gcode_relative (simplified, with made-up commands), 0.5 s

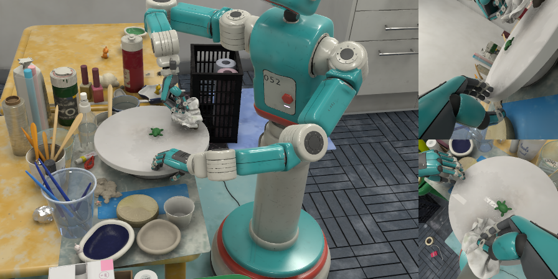R 292 -152 135, -16 79 -60, 57 -42 -71, 0, tips 11 27 81, 11 35 81, 4 30 42, -7 28 37, -14 27 33. L 446 -86 76, 9 -49 -86, 3 87 -49, 30, tips 10 -11 82, 14 -51 83, 2 -50 83, -8 -52 80, -19 -52 72. Camera 1139 474 793, -68 -45 -58, -57 82 4

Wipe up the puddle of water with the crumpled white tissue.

T1 G91 G1 X-1.2 Y-1.6 Z-32.6 A0.1 B0.0 C-0.4 S0.0
T2 G91 G1 X-0.1 Y-0.1 Z0.0 A0.0 B0.0 C0.0 S28.1
T2 M100 (index) -0.5 -0.4 -1.0
